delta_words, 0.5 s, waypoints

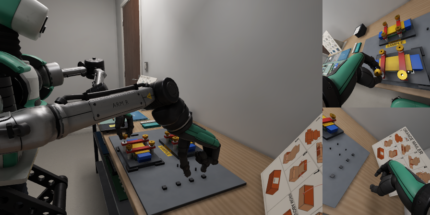R 86 255 425, 2 100 1, 91 -2 41, 17, tips 15 24 124, 15 69 126, 6 44 74, -10 40 66, -21 39 60. L -153 303 768, 1 100 0, -59 1 -81, 18, tips 16 -28 124, 24 -62 125, 7 -62 125, -10 -43 56, -22 -42 51. Base. Camera 400, 0 23 97, 100 -1 0

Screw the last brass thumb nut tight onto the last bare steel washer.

R right 0 open 1t501499500i501499500m500500500r500500500l501500499 L left 2 down 9 away 1 tipaway 0 close 14t501488497i499505498m500506498r500501501l501501500 B500500500
